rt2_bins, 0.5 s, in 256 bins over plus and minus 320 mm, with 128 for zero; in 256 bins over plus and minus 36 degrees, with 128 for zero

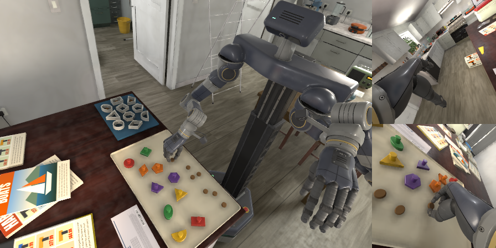R 463 -114 24, 2 0 -100, 99 -11 2, 9, tips 15 29 124, 15 61 125, 7 44 73, -10 41 65, -21 39 58. L 490 382 409, 40 15 -91, -85 -31 -42, 96, tips 15 12 123, 21 -106 124, 4 -106 125, -13 -107 122, -28 -104 102. Base. Camera 880 356 821, -53 -52 -67, -77 63 12

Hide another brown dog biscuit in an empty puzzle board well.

0 129 95 143 128 130 117 255 128 128 128 128 128 128 128 128 128 128 128 128 128 128 128 128 128 128 128 128 128 0 128 128 128 128 128 128 128 128 128 128 128 128 128 128 128 128 128 128
